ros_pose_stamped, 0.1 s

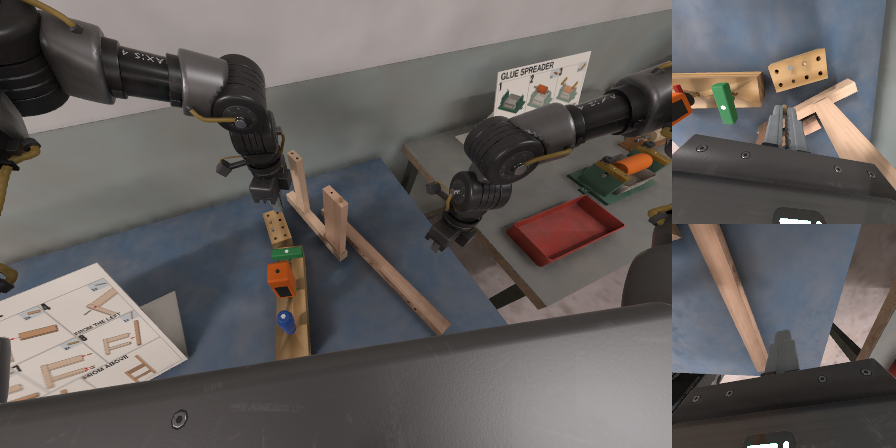R 368 -298 136, 0 0 -100, 52 -85 1, 0. L 512 83 188, 0 0 -100, 97 -25 0, 6. Base. Camera 120 -10 658, 56 -8 -83, -14 -99 0
right_pose: {position: {x: 0.3682, y: -0.2976, z: 0.1356}, orientation: {x: 0.963, y: 0.271, z: 0.002, w: 0.002}}
right_gripper: {position: 0.0000}
left_pose: {position: {x: 0.5115, y: 0.0830, z: 0.1881}, orientation: {x: 0.791, y: 0.611, z: 0.000, w: 0.000}}
left_gripper: {position: 0.0060}
base: {forward: 0.0000, left: 0.0000, turn_left: 0.000}

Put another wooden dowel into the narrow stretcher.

right_pose: {position: {x: 0.3683, y: -0.2977, z: 0.1355}, orientation: {x: 0.963, y: 0.271, z: 0.002, w: 0.003}}
left_pose: {position: {x: 0.5057, y: 0.0618, z: 0.2490}, orientation: {x: 0.858, y: 0.514, z: -0.003, w: -0.003}}
left_gripper: {position: 0.0000}
base: {forward: 0.0001, left: 0.0000, turn_left: 0.000}
